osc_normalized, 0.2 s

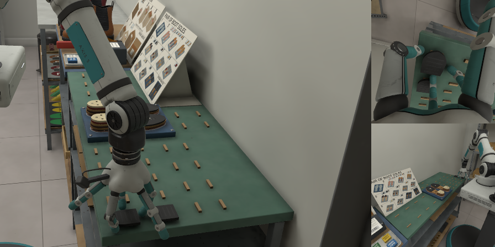R 451 -411 18, 0 0 -100, 52 85 0, 69, tips 0 -43 147, 113 -37 129, 25 35 147, -25 34 147, -113 -37 129. Base. Camera 393 -1233 641, 19 89 -42, 98 -18 8

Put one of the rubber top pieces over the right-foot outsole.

[0.000, 0.000, 0.000, 0.000, 0.000, 0.000, 0.34, 0.000, 0.032, 0.000, 0.008, -0.003, -0.008, -0.019, -0.025, 0.000, 0.014, -0.016, 0.000, 0.006, 0.000, 0.002, 0.000, 0.000, 0.000]
